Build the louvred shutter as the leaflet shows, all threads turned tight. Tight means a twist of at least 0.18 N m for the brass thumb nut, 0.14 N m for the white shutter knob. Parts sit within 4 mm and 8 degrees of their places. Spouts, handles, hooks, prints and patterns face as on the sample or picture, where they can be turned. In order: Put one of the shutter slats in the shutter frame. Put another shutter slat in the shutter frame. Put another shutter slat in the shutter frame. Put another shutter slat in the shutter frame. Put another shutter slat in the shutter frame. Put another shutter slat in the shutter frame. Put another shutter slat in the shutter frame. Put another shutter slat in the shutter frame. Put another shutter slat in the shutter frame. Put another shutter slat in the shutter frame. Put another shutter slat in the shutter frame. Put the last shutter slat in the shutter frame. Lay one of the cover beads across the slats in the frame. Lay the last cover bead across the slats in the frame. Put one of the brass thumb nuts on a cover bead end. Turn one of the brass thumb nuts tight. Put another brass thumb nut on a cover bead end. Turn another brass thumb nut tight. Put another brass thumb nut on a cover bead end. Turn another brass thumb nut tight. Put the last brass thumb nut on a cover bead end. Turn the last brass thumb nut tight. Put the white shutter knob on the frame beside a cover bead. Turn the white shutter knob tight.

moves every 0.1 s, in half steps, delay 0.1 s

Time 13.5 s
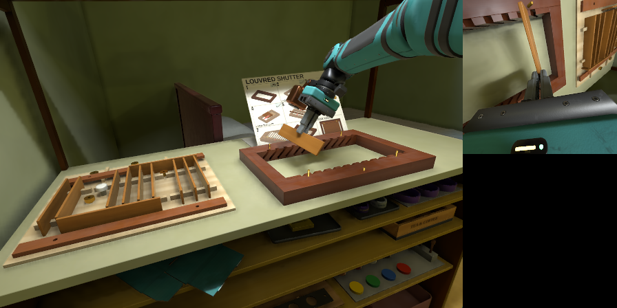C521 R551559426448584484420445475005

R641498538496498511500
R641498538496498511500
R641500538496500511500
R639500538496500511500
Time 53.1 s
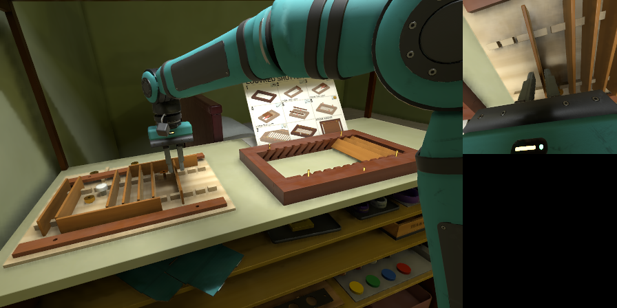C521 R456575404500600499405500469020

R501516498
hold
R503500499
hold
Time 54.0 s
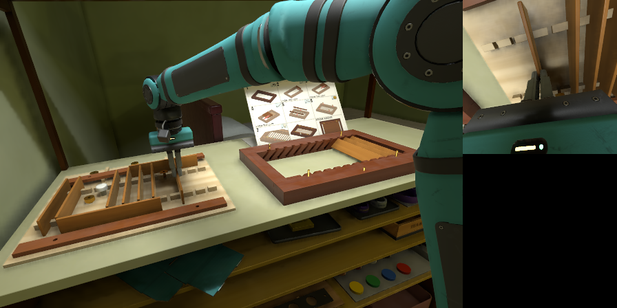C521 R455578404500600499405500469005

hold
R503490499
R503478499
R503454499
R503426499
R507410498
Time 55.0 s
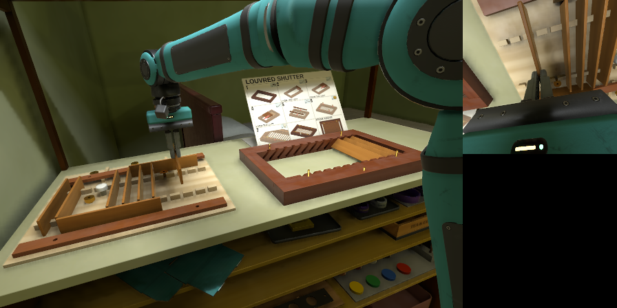C521 R457562405500600499405499469005

R631486532496502520500
R639498532496502520500
R641502532496500520500
R643502532494500519500
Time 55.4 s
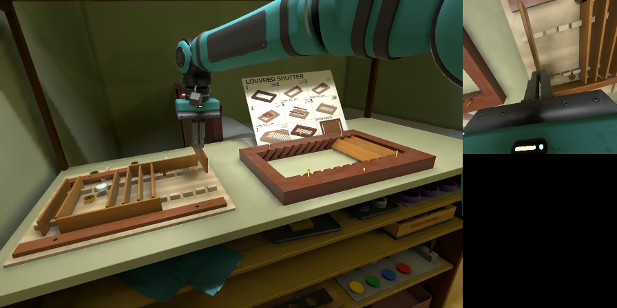C521 R475559409490599497405489470005

R643502532494500519500
R645502534494500519500
R643502533494500519500
R645502533494500519500
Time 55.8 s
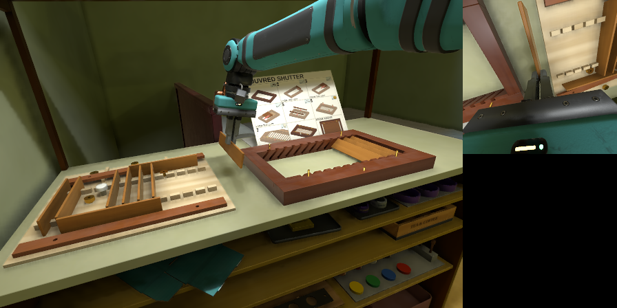C521 R498560415479598493407478471005

R643502533494500519500
R645502533494500519500
R643502533494500519500
R645500533494500519500
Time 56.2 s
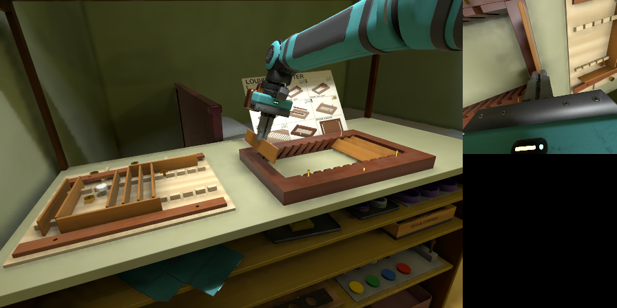C521 R520561420468594490410467472005

R643502533494500519500
R643502533494500519500
R642502535494500519500
R642502535494500519500
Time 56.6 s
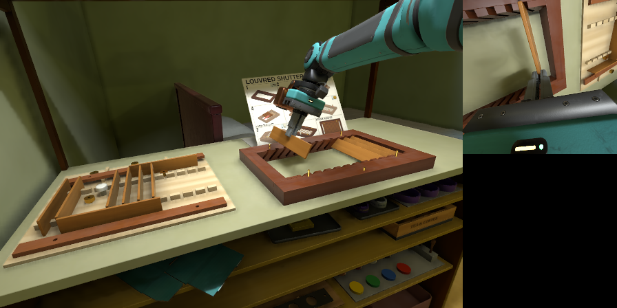C521 R543561426458590487414456473005

R643500533494500519500
R643502533494500519500
R643500533494500519500
R643502533494500519500
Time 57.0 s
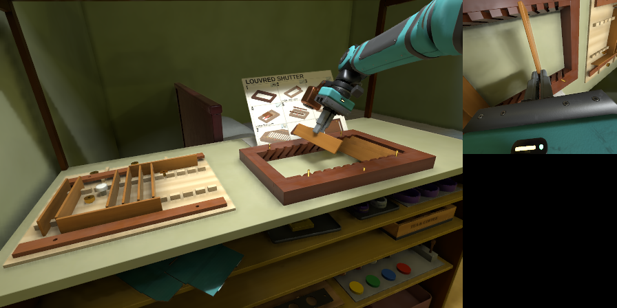C521 R566562432448584484420446475005

R643502533494500519500
R636502533494500519500
R629500530495500517500
R611504527493500515500
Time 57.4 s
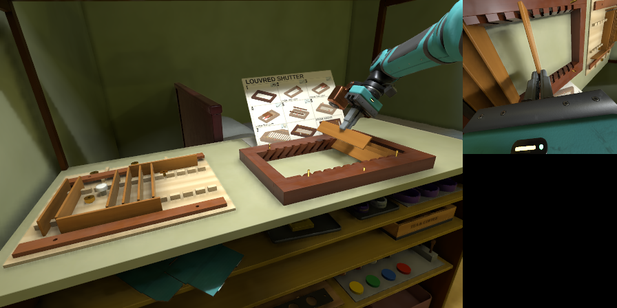C521 R588562437440577481426437477005

R592510521496500513500
R559520512497500510500
R525530501498498506500
R499536496
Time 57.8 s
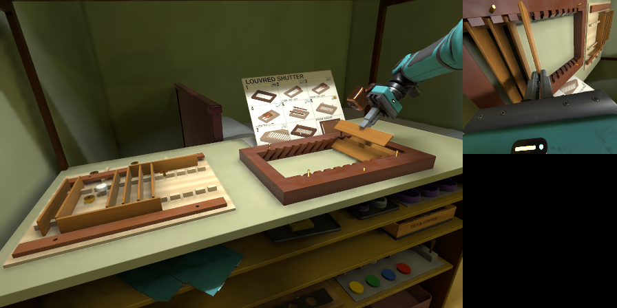C521 R605564441433572479432430478005

R487532494
R487522494500500500500
hold
R495502496
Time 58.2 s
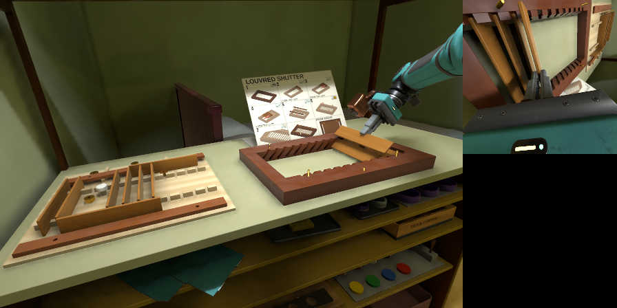C521 R605569441433571478432430478005

hold
hold
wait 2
R494498498
hold
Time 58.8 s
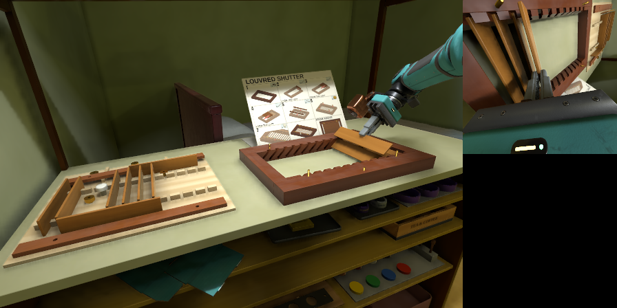C521 R604570441433571479432429479005

hold
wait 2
R495500496
R491504495
R485508493
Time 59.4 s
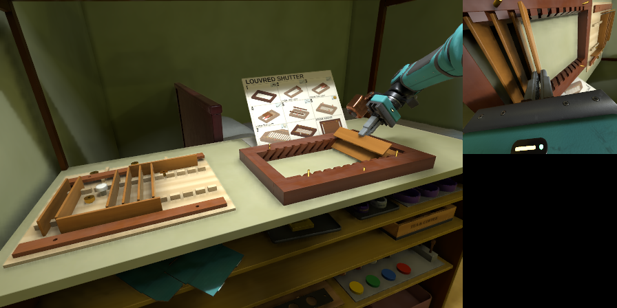C521 R604570441433571479432429479005

R483512493
R480514491
R478518491
R474522490
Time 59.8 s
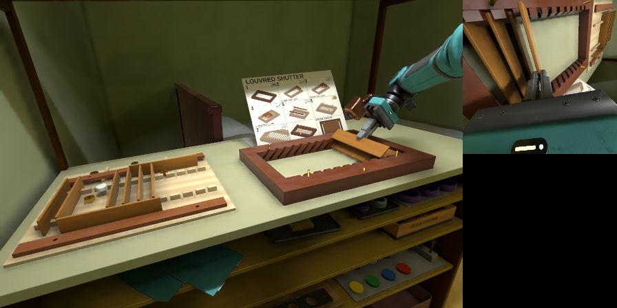C521 R601572440433571479432429479005

R474524490
R471526491
R472526489
R474524490
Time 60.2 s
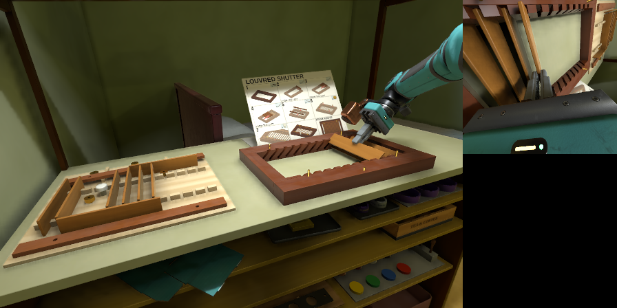C521 R598576439433571479432429479005

R478518491
R485512493
hold
hold
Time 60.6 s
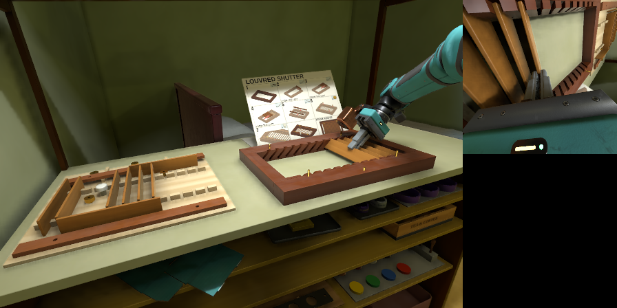C521 R594580437433571479432429479005

hold
hold
R498496499500500500510
R498496499500500500505
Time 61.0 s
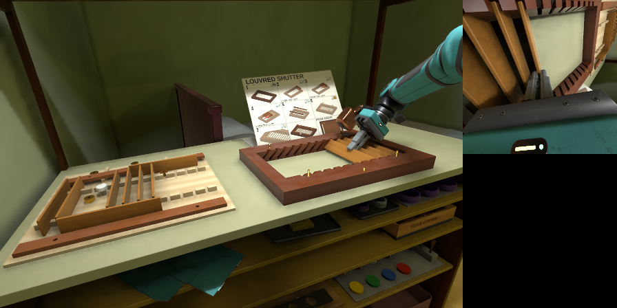C521 R594580437433571479432429479005

hold
hold
R503492499
R510484501
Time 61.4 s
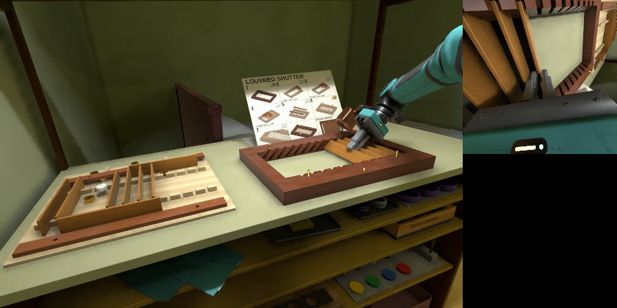C521 R594580438433571478433429479010

R518468504
R518450504
R502432501501502498500
R475418492499504497500
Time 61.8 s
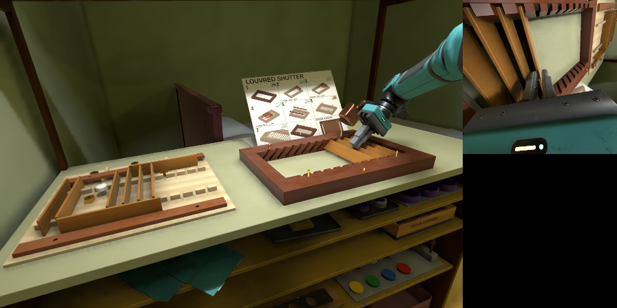C521 R596575438433571479433429479010

R439422487497510495510
R405444483495520490500
R378470484492530485500
R362486482490536481500
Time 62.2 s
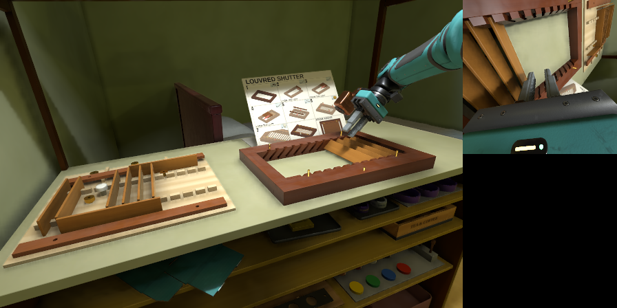C521 R587565437434573482429432484020

R355494481490540480500
R351496479490540479500
R351496479491540480500
R351496479492540480500
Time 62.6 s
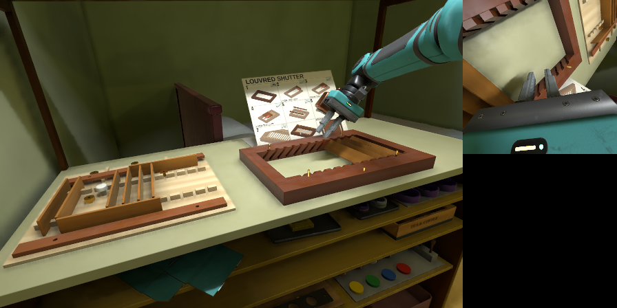C521 R564564434440579490420440504020

R354498481490540479500
R354498481491542479500
R355498482490542480500
R354496482490540480500
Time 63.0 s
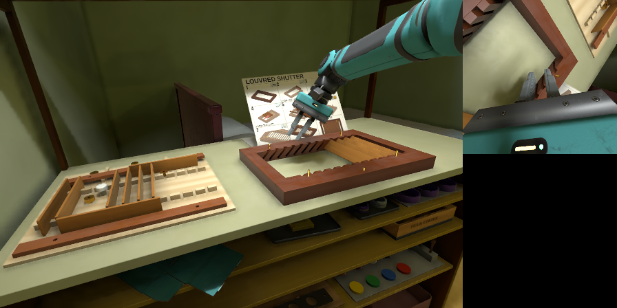C521 R541564431448586498417450526020

R355496484491540480500
R354496487492540480500
R353496490491540480500
R355496493489540481500
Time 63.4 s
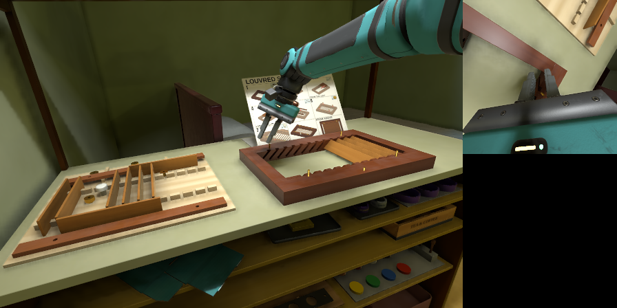C521 R518564429459591504420462546020

R354496496490540480500
R355498498489542481500
R354494502490542480500
R354496502489540481500
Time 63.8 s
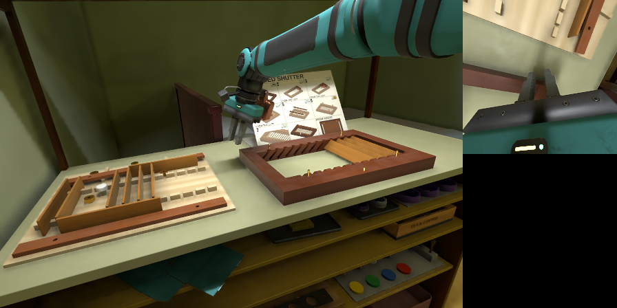C521 R495563429471595506429474565020

R356496504489540480500
R356496503489540479500
R355496502490540481500
R356494503490540480500
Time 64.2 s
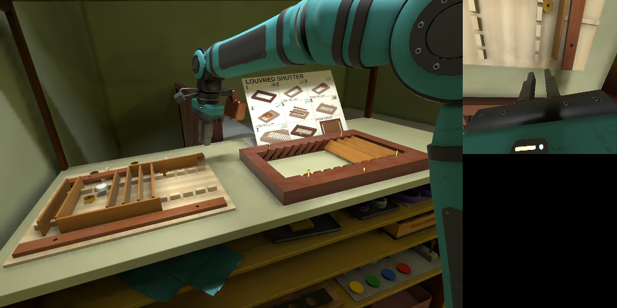C521 R471563430484599505443486581020

R360498501491538482500
R367500501490538482500
R386512499492532485500
R412524500492526488500
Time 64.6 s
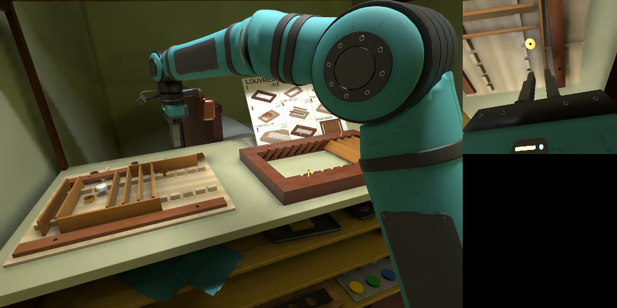C521 R449563430495600502461496592020

R442532499
R473532499497508497500
R490524499
hold
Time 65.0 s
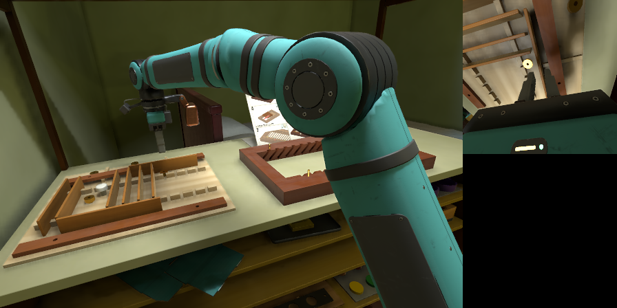C521 R439568430500600500469500595020

hold
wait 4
R503496497
R505496497
hold
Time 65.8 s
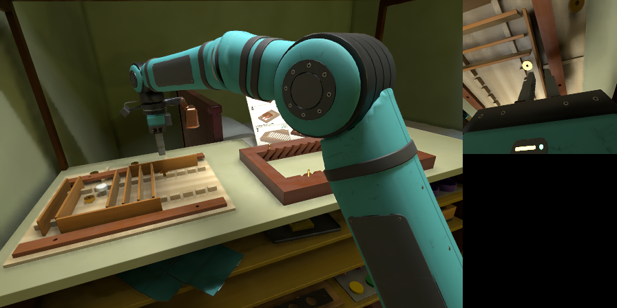C521 R439570430500600500469500595020

hold
hold
R503496499
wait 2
R503506497
R503516497
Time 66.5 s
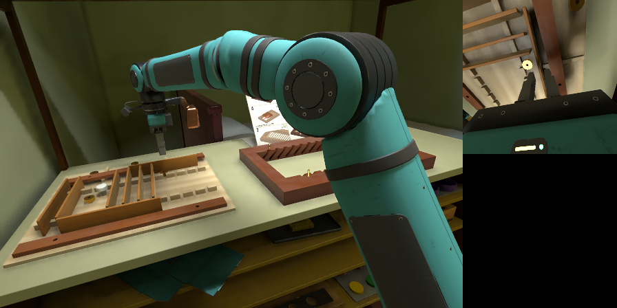C521 R439570431500600500469500595020

R501528496
R501534498
R501534498
R503528499
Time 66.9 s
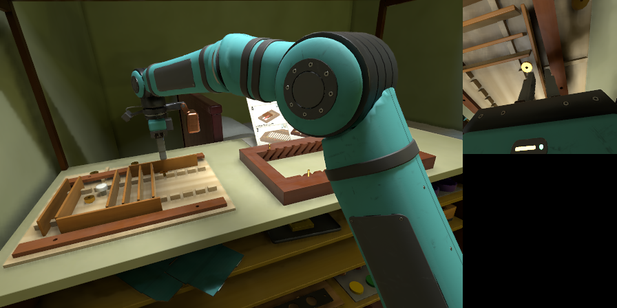C521 R439574430500600500469500595020

R503516499
hold
hold
hold
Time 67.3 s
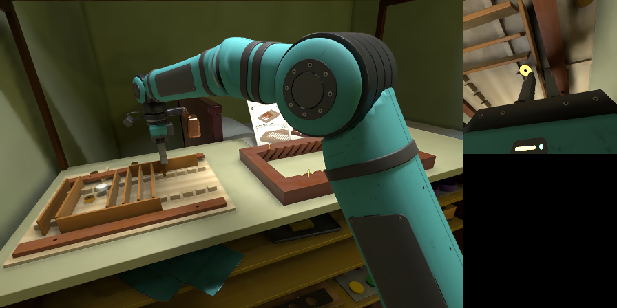C521 R439578430500600500469500595020

R501496498500500500480
hold
hold
hold
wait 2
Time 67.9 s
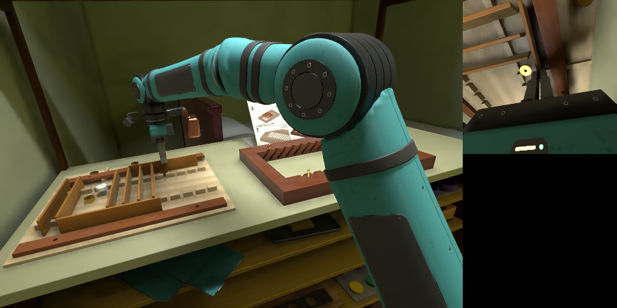C521 R439578430500600500469500595005

R503492499
R503480499
R503458499
R503430497
R505412497
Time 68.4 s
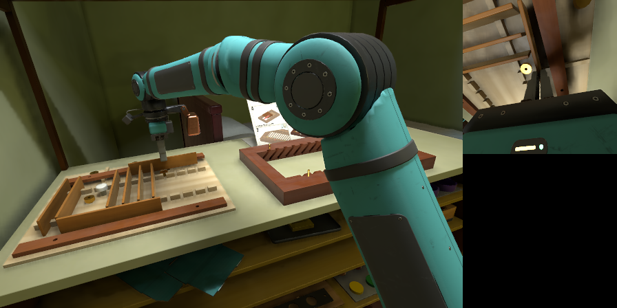C521 R439574430500600500469501595005

R511410497501498503500
R532422498503492505500
R564444497505484510500
R599464495508474513500
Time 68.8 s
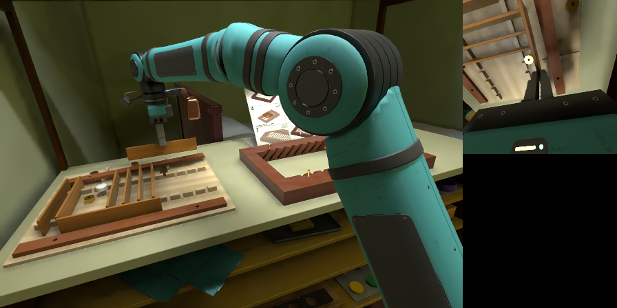C521 R442561430499600500467499595005

R625482496509468516500
R638494495510466517500
R641500494511464518500
R642502494511464519500
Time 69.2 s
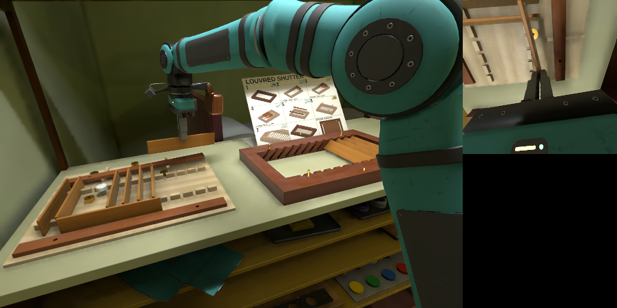C521 R460559430490599504452492588005

R642500494511464520500
R642500494511464519500
R642502494510464520500
R643502493511462519500
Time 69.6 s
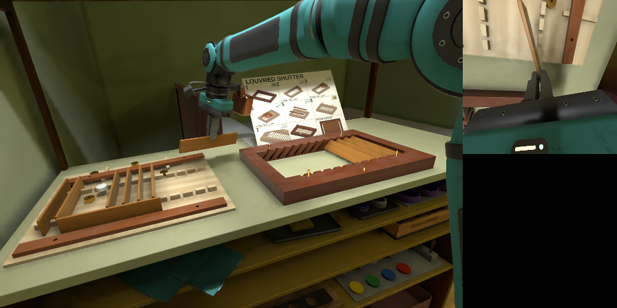C521 R482560429477597506437481575005

R644502496511462518500
R644500497510462518500
R644500499511464517500
R643500502510464518500
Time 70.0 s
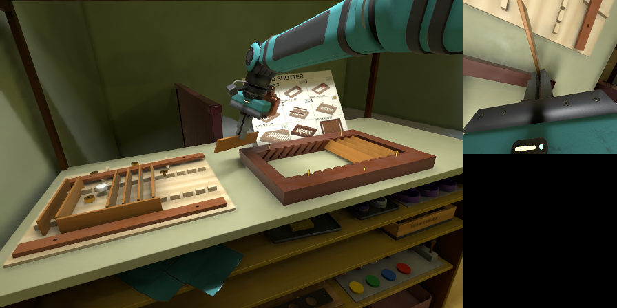C521 R505560429466594506426470560005

R642500505512464519500
R642500509511462519500
R641502511510462520500
R643500515511462519500
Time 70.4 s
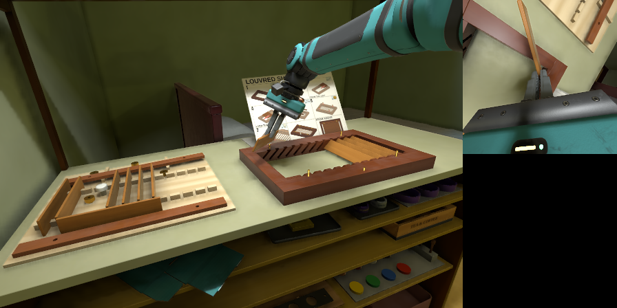C521 R528561430455589503419458542005

R641502516511462519500
R641500517510462518500
R640502518510464518500
R641500519509464518500
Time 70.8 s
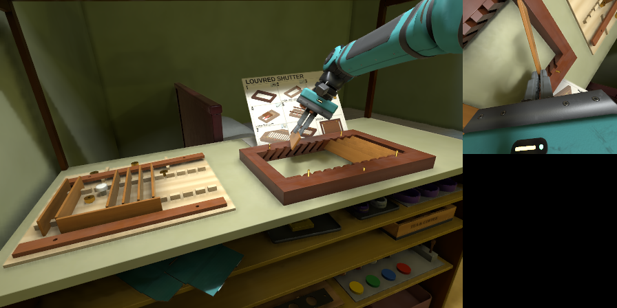C521 R550561433446584497418448522005

R642502518510464518500
R641502518509462519500
R641500515510462519500
R637502516509464520500
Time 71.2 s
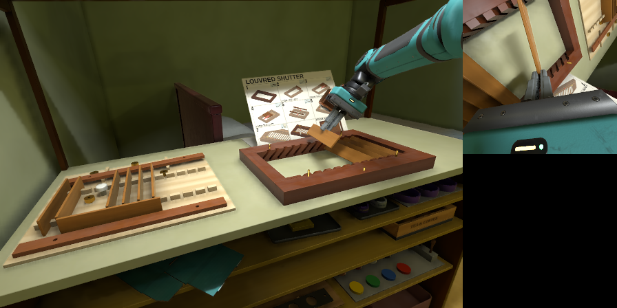C521 R573562436439578490421439502005

R628500515508466518500
R611504512507470515500
R588510507506474513500
R558520503504480509500
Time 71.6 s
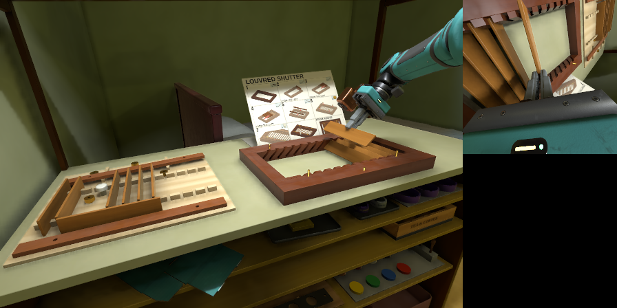C521 R593562439434573482429431485005

R525530498
R499536496501494502500
R486532492
R485522493
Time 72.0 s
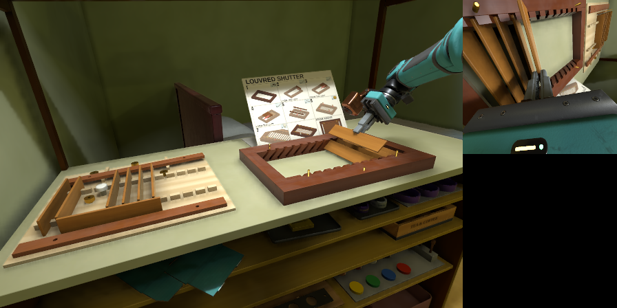C521 R598567439433571479433429479005

hold
hold
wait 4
R494498498
hold
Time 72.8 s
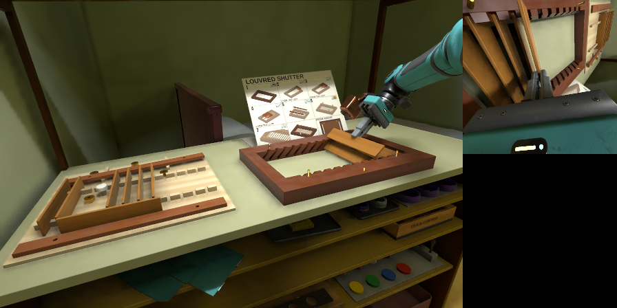C521 R597570438433571479433429479005

hold
hold
hold
R493500496
R489504496
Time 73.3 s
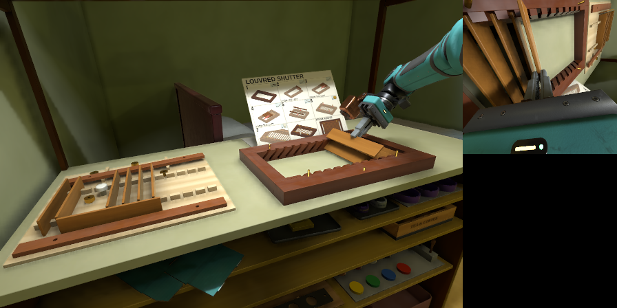C521 R596570438433571479433429479005

R485508495
R483512495
R482516492
R478520491
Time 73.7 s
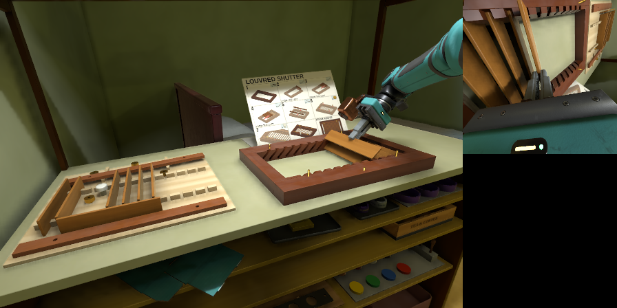C521 R594571438433571479433429479005

R474522490
R471524491
R471526491
R472526489
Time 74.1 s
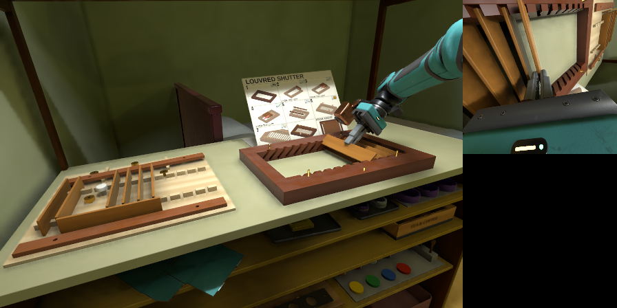C521 R590575437433571479432429479005

R474524490
R478520491
hold
hold
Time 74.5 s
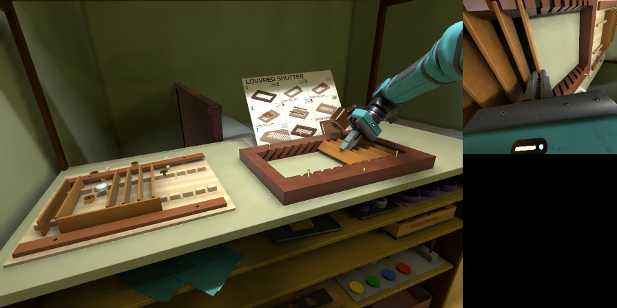C521 R586580436432571479433429479005

hold
R499498497
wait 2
R499498497501500498510
R499498497501500498505
hold
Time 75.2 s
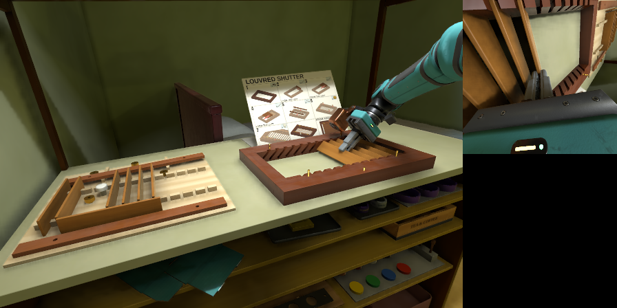C521 R586580435433571479432429479008

hold
R502492501
R510484503
R517468505
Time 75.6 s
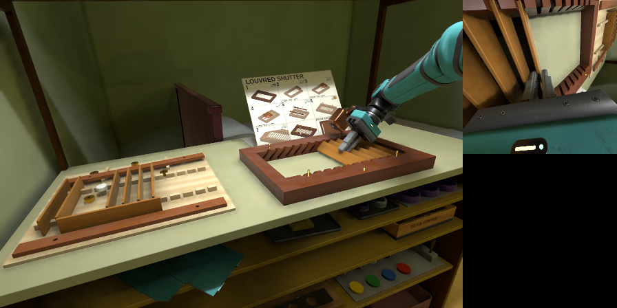C521 R586580435433571479432430479010

R520450504
R504432499
R478418491
R443424482501500496510
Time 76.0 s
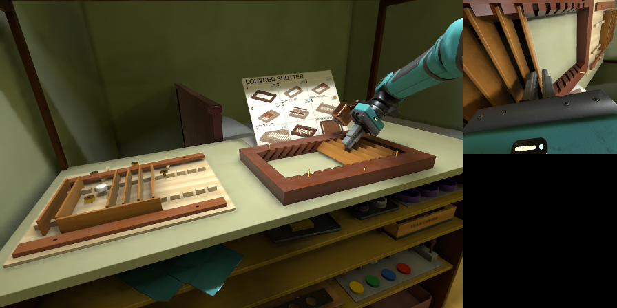C521 R589574436433571479432430479010

R410444474503500490500
R386468470505500485500
R370486466506500481500
R363494464508500481500
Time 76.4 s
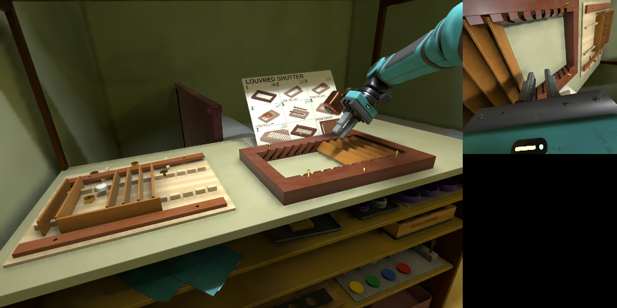C521 R578564433436574480429433478020

R359496462508500481500
R359498462508500482500
R358496464507500479500
R360498464507500479500
